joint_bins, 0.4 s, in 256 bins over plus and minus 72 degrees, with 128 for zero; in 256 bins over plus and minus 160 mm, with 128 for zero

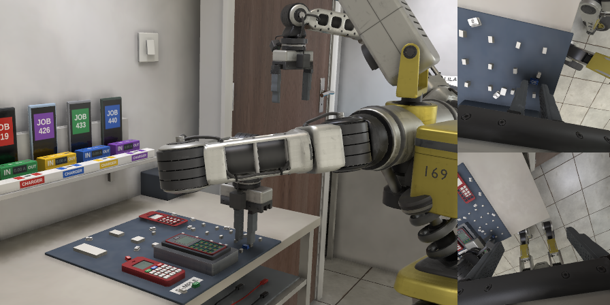R joints 134 17 -102 83 -49 98 -117, 401 -44 332, 0 0 -100, 0 -100 0, 110. L joints 77 65 -88 136 80 -87 -7, 301 217 35, 0 0 -100, -98 -20 0, 21. Torso joints 287. Base. Camera -486 1020 466, 71 -67 -20, -68 -73 2

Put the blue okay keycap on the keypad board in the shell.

128 128 128 128 128 128 128 255 126 127 127 127 125 130 127 50 128 128 128 128
